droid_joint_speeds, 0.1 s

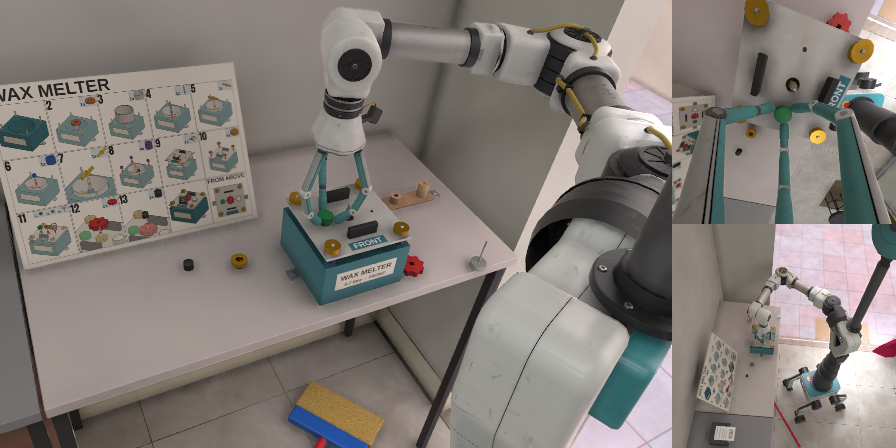R joints 90 59 -86 109 -92 92 82, 470 -230 129, 0 0 -100, -84 54 0, 28, tips 0 -22 199, 17 10 199, -17 11 199. Torso joints 317. Base. Camera 0 390 753, 45 -63 -64, -74 -66 13

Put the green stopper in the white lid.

[0.04, -0.01, 0.03, -0.03, 0.04, 0.06, -0.01, 0.84, 0.000, 0.000, 0.000, 0.000, 0.000, 0.000, 0.000, 0.000, 0.000, 0.000, 0.000, 0.000, 0.00]
